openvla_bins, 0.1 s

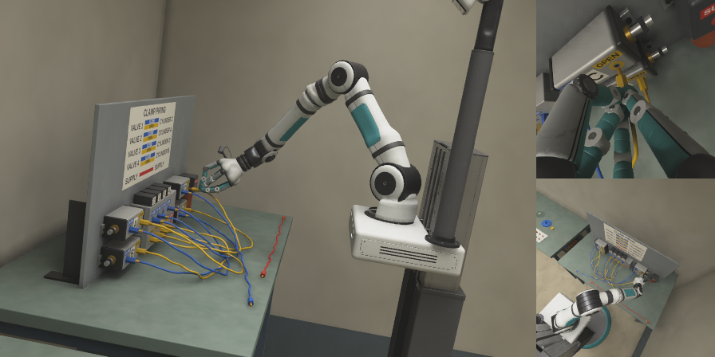R -225 31 1950, -86 52 3, 52 85 12, 4, tips 0 -12 141, 6 -5 151, 5 5 146, -10 4 147, -2 -3 149. Base. Camera 565, 15 -97 -19

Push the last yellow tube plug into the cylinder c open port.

127 128 128 128 128 128 57 128 128 128 128 128 128 128 128 128 128 128 128 128 128 128 128 128 128
